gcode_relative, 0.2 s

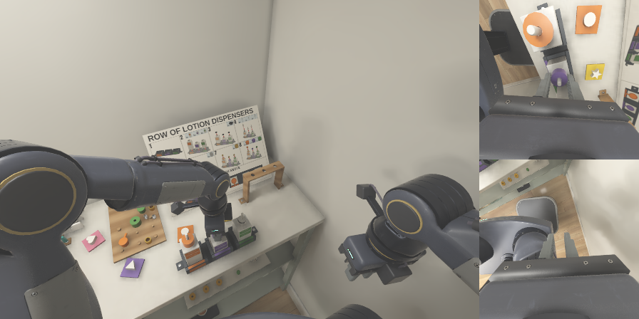R 169 -270 240, 0 0 -100, 0 -100 0, 20. L 378 -7 102, 0 0 -100, 100 -7 0, 32. Base. Camera 52 -15 697, 71 -12 -69, -17 -98 0

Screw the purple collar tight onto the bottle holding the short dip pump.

T2 G91 G1 X0.8 Y0.1 Z-3.7 A-0.1 B-0.4 C-1.5 S21.0
